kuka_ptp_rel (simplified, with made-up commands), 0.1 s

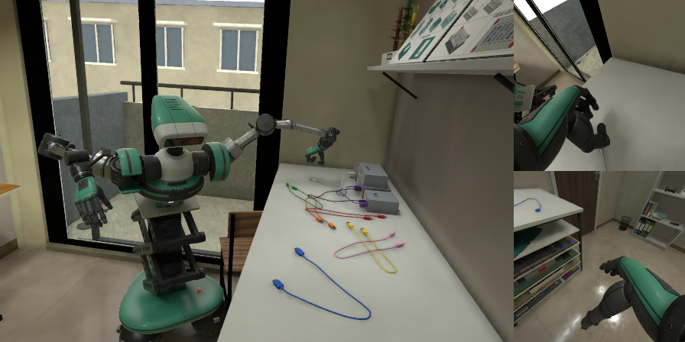R joints 84 130 -47 138 116 -48 45, 416 -337 72, 15 44 -88, 94 -34 -1, 96, tips 15 -12 123, 21 106 124, 4 106 125, -13 107 122, -28 104 102. L joints 9 134 -44 58 -53 105 -28, 229 740 84, -9 25 -96, 93 37 1, 16, tips 17 -25 106, 17 -69 108, 6 -44 74, -10 -40 66, -22 -39 59. Torso joints 94. Base. Camera 1568 -481 568, -81 51 -29, 52 85 5

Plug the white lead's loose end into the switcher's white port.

L: PTP_REL {A1 0.50, A2 -0.30, A3 0.04, A4 0.33, A5 2.47, A6 2.06, A7 3.08}
L: GRIP(16.5)
